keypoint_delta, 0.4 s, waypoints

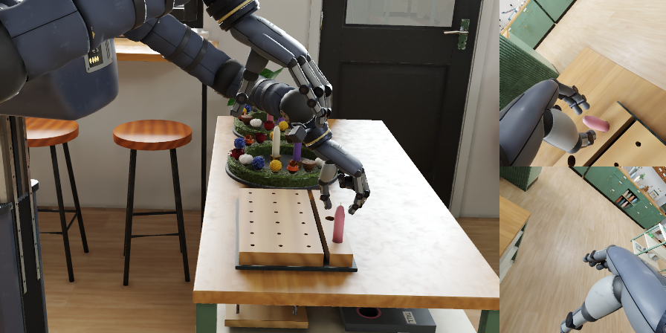R 48 230 846, 0 100 0, 98 0 -18, 96, tips 15 -12 123, 21 106 124, 4 106 125, -13 107 122, -28 104 102. L 205 519 1197, 0 100 0, -97 0 25, 34, tips 14 -22 124, 24 -71 125, 6 -71 125, -10 -41 66, -22 -39 60. Base. Camera 640, 1 34 94, 100 -3 0

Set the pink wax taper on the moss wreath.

R500500500500500500500500500t500500500 L499532499511499498491499503t501495500i500506500m500505500r500500500l500500500 B500500500
